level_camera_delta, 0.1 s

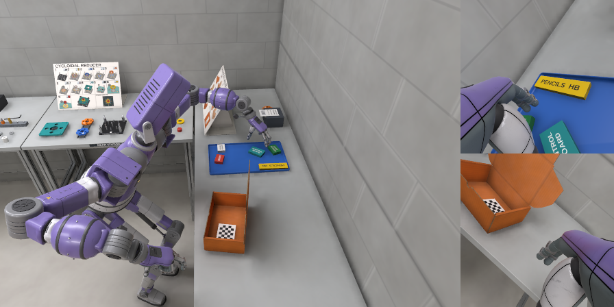R -212 940 569, 0 100 0, 97 0 26, 96, tips 15 -12 123, 24 106 124, 6 106 126, -10 40 66. L 154 1007 1372, 0 100 -1, -85 0 53, 96, tips 15 12 123, 24 -105 124, 6 -105 125, -10 -41 66. Base. Camera 1093, 0 62 78, 100 0 0

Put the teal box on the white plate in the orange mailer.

Rt500500500i500499500m500500500r500500501 L500524500500500500500t500500500m500500500r500500500
